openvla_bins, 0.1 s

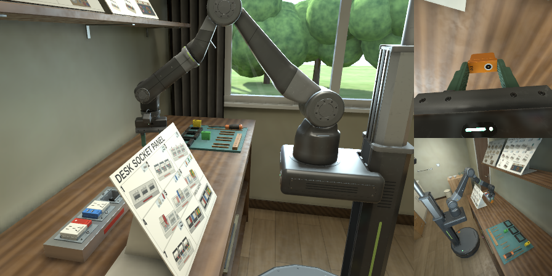R -201 43 1149, 0 95 32, -99 4 -11, 49. Base. Camera 541, 0 -95 -32

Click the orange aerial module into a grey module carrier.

116 135 108 128 136 131 90 128 128 128
